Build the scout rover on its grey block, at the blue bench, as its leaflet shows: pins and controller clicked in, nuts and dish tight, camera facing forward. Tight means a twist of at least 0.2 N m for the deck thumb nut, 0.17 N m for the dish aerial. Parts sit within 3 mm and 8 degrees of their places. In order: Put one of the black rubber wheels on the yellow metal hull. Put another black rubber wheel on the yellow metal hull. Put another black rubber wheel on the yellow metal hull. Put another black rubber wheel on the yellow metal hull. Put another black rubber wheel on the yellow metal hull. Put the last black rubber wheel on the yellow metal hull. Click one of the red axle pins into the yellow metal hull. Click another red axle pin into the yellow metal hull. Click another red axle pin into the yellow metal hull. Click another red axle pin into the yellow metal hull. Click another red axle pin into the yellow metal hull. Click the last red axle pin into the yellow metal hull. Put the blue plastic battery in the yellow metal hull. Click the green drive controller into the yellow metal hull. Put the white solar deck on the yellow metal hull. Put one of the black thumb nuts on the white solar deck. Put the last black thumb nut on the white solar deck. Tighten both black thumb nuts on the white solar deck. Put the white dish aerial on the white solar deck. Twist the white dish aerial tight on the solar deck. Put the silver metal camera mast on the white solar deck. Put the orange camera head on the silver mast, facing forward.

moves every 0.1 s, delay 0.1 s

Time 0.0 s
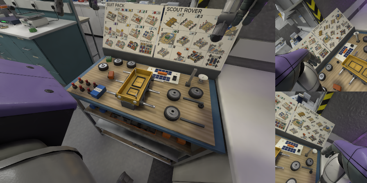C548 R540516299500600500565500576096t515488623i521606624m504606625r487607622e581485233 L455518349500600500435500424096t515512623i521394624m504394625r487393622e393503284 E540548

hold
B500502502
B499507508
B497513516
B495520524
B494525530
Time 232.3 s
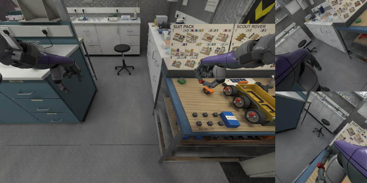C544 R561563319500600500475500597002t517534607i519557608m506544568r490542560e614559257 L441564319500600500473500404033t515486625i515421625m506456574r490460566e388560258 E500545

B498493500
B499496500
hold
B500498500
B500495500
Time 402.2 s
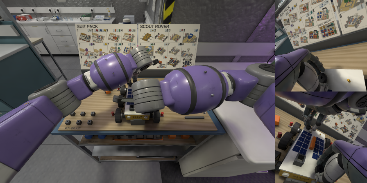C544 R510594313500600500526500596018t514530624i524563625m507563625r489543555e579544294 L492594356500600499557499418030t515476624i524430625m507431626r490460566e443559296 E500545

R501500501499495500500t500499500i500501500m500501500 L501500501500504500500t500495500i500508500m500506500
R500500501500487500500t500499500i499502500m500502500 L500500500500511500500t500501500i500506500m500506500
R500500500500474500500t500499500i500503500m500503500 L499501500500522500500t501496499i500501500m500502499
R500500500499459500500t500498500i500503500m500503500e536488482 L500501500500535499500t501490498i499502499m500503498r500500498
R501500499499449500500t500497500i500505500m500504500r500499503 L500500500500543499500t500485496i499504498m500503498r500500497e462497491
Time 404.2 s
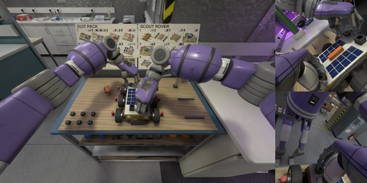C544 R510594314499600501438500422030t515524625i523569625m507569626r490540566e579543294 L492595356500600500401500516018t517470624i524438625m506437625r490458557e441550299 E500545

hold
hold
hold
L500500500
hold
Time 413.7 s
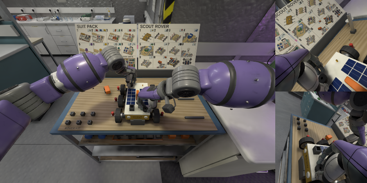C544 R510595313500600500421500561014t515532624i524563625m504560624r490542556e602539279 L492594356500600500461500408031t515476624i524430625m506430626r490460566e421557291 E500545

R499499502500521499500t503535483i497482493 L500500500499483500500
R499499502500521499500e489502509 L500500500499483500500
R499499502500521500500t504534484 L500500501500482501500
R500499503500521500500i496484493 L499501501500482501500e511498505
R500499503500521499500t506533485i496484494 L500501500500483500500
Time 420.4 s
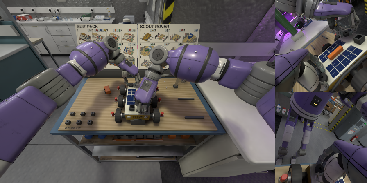C544 R510595314500600500439500421017t514531624i524563625m506562625r490540564e580543293 L492595356500600500401500516027t517474625i524432625m507432625r490457556e440551298 E500545

R500500500500521500500t507538481i497479491m499480490r500500497e517496492 L500500500500483500500
R500499500500521500500t506536482 L500500500500483499500t500501500r500501503
R500499500500521500500r500500497 L500501499500482499500i500499500r500501505
R500500500500521500500t507537482r500501497 L499500500500482500500r500501505
R500500500500520500500 L500500500500483500500r500501506
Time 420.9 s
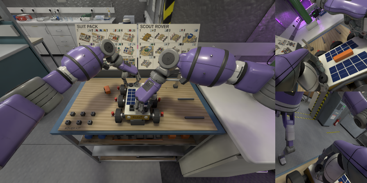C544 R510595314501600500414501450015t514532623i525563625m504561624r490540560e589542289 L492595356500600500401500484030t516476624i524431625m507430625r490458559e430555295 E500545

R500500500500520501500 L500500500500483500500r500501505e486500495
R500500500500520501500m501482491r500501498 L500500500500483500500r500501504
R500499500501521500500 L499499500500483500500t499500500
R500500500500520500500e512491492 L500501500500483500500
R500500500500520500500r500501499 L500500500500483500500
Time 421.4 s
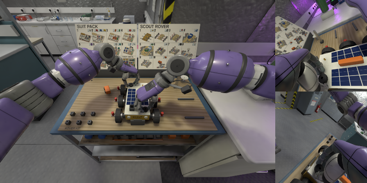C544 R510595314501600501401501485015t514531624i525562625m507561625r490542557e596541284 L492595356500600499411499454031t515476624i524431625m507430625r490459565e423556292 E500545

R500500499500520500500t507536482i495480492 L500500500500483500500
R500500500500520500500 L500500500500483500500
R500500500500521500500t508535484i496481493m498482492 L500500500500483500500
R500499500500521500500 L500500500500483500500
R500500500500521500500 L500501500500482500500
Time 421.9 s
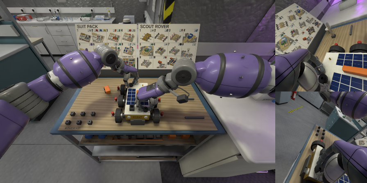C544 R510595314501600500403501522016t513531624i524562625m508562625r490543556e600537281 L492595356500600499430499429031t515476624i524431625m507430625r490460565e420557290 E500545

R500500500500521500500t509534484i496482493 L500501500500482500500
R500500500500521500500t510532486i496484494m496483492 L500500500500483500500
R500500501500521500500t511531487i496485494 L500500500500483500500e502498502
R501500501500521500500t512530488i497486495m497484493 L500500500500482500500
R501500502500521500500t512529488m500485493 L500499500500483500500
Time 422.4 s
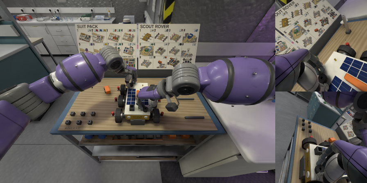C544 R510595314501600500417500556015t511531624i524561625m504561625r490543556e602537280 L492595356500600499457500410031t515476624i524431625m507430625r490460565e421557291 E500545

R500500501500518500500i497485494m501488494e497501503 L501500500500486501500
R499500501500513500500t513528488 L501500500500490501500
R499500501500509500500 L500500500500493500500
R500500501500507500500 L499501500500495500500
R500500501500507500500t513531487i496484494m500487494 L500501501500495500500
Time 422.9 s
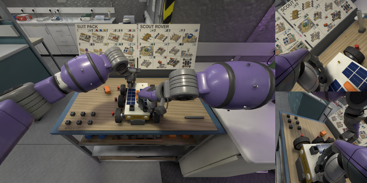C544 R510595314500600500433500574015t513531624i525561625m505560625r490543556e600538281 L492595356500600499476499403031t515476624i524431625m507430625r490460565e423558292 E500545

R500499501500508500500t510532485m500486493 L500500501500494500500
R500499502500508500500t511534484i496483493 L500500500500494500500
R500500502500507499500m501485493 L500500500500494500500
R501500502500507499500t511533485 L500501500500494500500
R501500502500508500500 L500501501500495500500
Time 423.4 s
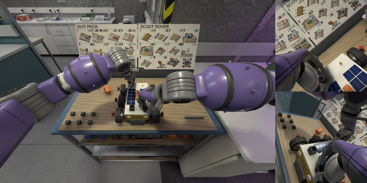C544 R510595314500600500443500582015t514531624i524561625m506561625r490543556e599539282 L492595356500600500487500401031t515476624i524431625m507430625r490460565e425558292 E500545

R500500501500508500500 L500500500500495501500
R500500501500508500500t511532486i496484494m499485493 L500500500500494501500
R500500501499511500500 L501500500500491500500
R500500501499516500500t511531487i496485494m499486493e489500508 L500501501500487500500
R500500501500516499500 L500500501500487500500
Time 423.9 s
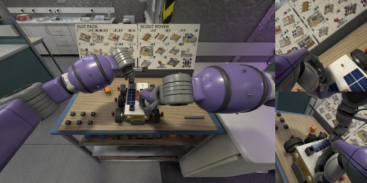C544 R510595314500600500454500589015t514531624i525561625m507561625r490543556e597541284 L492595356500600500498500400031t515476624i524431625m507430625r490460565e427558293 E500545

R501500501500513499500t512530487 L500500500500490500500
R501500501500509500500t513529488i496486494 L500500500500493500500
R500500500500497500500t514529488 L501500501500503500500
Rm498486493
L499500500
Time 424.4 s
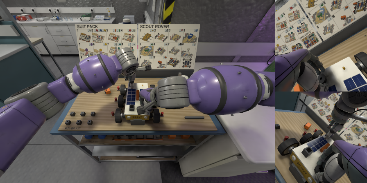C544 R510595314500600500466500594016t514530624i523562625m507561625r490543556e594541286 L492595356500600500509500400031t515476624i524431625m507430625r490460565e430559293 E500545

hold
Rm500488494
Rt508517495i499491497m500494497
Rt501502500i500499500m500499500
Rt500499500i500501500m500501500
R499499500t501499500i500502500m500502500
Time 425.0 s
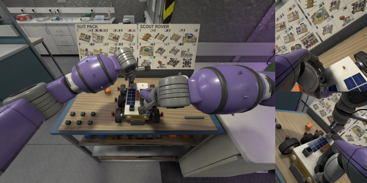C544 R510595314500600500465500594018t513529624i523563625m505561625r490543556e594541285 L492595356500600500508500400031t515476624i524431625m507430625r490460565e430559293 E500545

R500498499t501499500i500502500m500502500
R500495499t501498500i500503500m500502500
R501490499t501493500i500508500m500509500r500499503
R502485499t501491500i500509500m500512500r500498506
R506481496t501494500i500506500m501509500r500497507
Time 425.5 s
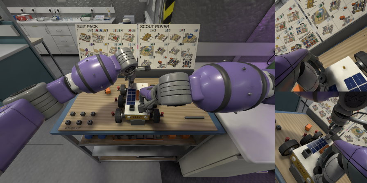C544 R510591313500600500466500594030t514524624i523569625m505568625r490542558e595540285 L492595356500600500508500400031t515476624i524431625m507430625r490460565e430559293 E500545

R513479491r500499506
R517481489r500500504e517486487
R515485490e515487488
R510490493
Rr500500501
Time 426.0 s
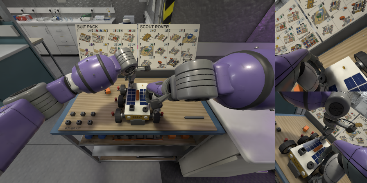C544 R517582309500600500466499594039t515519624i523573625m506574625r490540565e601534281 L492595356500600500508500400031t515476624i524431625m507430625r490460565e430559293 E500545

hold
R500500500
hold
L500500499t500496500i500504500m500505500
L499500498t500491500i500510500m500511500
L499500498500503500500t501497500i500501500m500502500
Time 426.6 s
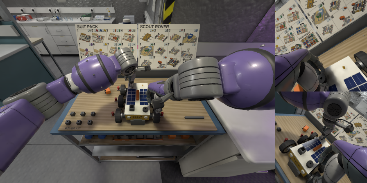C544 R517582308500600500466500594039t515519624i523573625m506574625r490540566e602533280 L492595356500600500508500400027t515474624i524433625m507433625r490460565e430559293 E500545

L499499499500508500500t502485496i499506498m499506497r500500499
L500500500500517500500t503472489i498512495m499512493r500500497
L500500500500529500500t504463483i497519493m499519491
L500499501500533500500t503468486i498515495m500515493r500500497
L500499501500529500500t503466483i497516494m499517492r500500497
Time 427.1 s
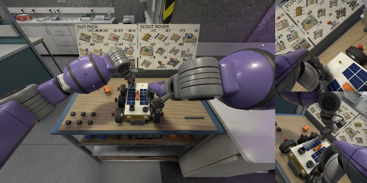C544 R517581308500600500466500594039t515519624i523573625m506574625r490540566e602533280 L492595355500600499477499403016t516468623i524437624m506437624r490459563e425559292 E500545

L500499501500523499500e489494497
L500499501500520499500i497516494r500500497
L500499501501520499500
L500499501501520500500t502467484m501515493r500499497
L501499501500520500500
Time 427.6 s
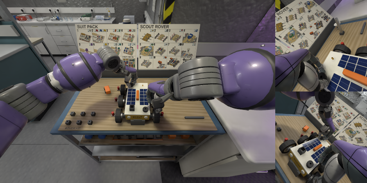C544 R517582308500600500466500594039t515519624i523573625m506574625r490540566e602533280 L492595355500600500440500420015t517467623i524437624m504438624r490459559e420557290 E500545

L501499501500520500500
L501499501500520499500t501467483i497517493r500499499
L501499501500520499500
L501499501500520500500
L501499501500520500500t500467483r499499499
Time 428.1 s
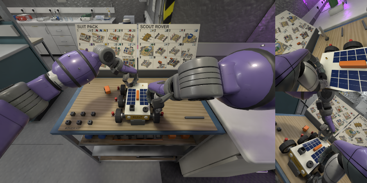C544 R517581308500600500466500594039t515519624i523573625m506574625r490540566e602533280 L492595356500600500415500447015t517467623i523437624m505438624r490458556e420557290 E500545

L501499501500520500500
L501499501500520500500
L501499501500519500500
L501499501500520500500
L502499501500520500500t500467484
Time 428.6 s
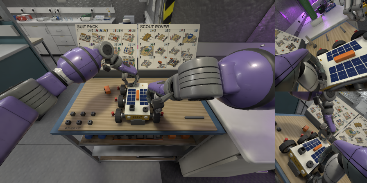C544 R517581308500600500466500594039t515519624i523573625m506574625r490540566e602533280 L492595356500600500402500480015t516468623i523437624m505438624r489457556e426556293 E500545

L502499500500520500500
L502498500500520500500
L502498501500520500500
L502499500500520500500
L502498500500520500500
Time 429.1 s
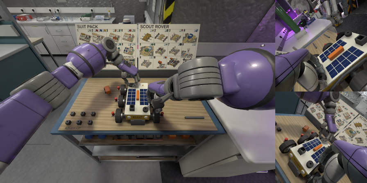C544 R517582308500600500466500594039t515519624i523573625m506574625r490540566e602533280 L492595356500600500401500516015t515468623i523437624m505438624r489457556e437553297 E500545

L502498500500517500500t499467484
hold
hold
hold
L500500500
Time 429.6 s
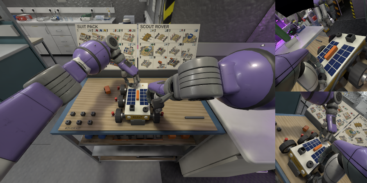C544 R517581308500600500466500594039t515519624i523573625m506574625r490540566e602533280 L492595356501600500406501534016t514468623i523437624m505437624r489457556e446549299 E500545

hold
hold
hold
L500500500
hold
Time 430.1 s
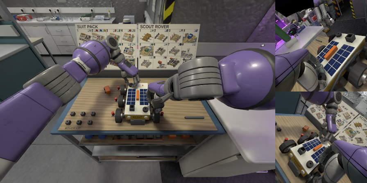C544 R517582308500600500466500594039t515519624i523573625m506574625r490540566e602533280 L491595356501600500406501534015t513467623i523437624m505437624r489457556e445549299 E500545

hold
hold
L502499500t500475490i499513496m501513494
L503499501500499501500t500491498i500504499m501505499
L502499501500492501500t500501500i500499500m500499500
L501499501500483501500i499498500
